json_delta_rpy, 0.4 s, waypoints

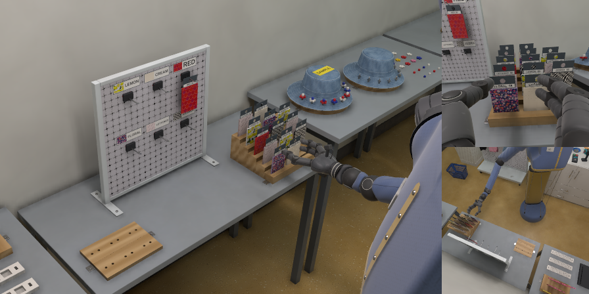R 487 -935 905, 89 -45 -5, -46 -88 -12, 85, tips 0 -55 177, 15 53 178, -15 53 178. Base. Camera 221 834 2076, 26 -79 -56, -94 -34 5

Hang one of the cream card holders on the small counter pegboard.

{"arm": {"position": {"x": -29.9, "y": -62.8, "z": -60.9}, "rotation": {"roll": 0.1, "pitch": 0.3, "yaw": -0.3}, "thumb": {"thumb_x": 0.0, "thumb_y": -0.3, "thumb_z": 0.0}, "index": {"index_x": 0.0, "index_y": -0.4, "index_z": 0.0}, "middle": {"middle_x": 0.0, "middle_y": 0.5, "middle_z": 0.0}}, "base": {"forward": 0.1, "left": 0.0, "turn_left": 0.0}}
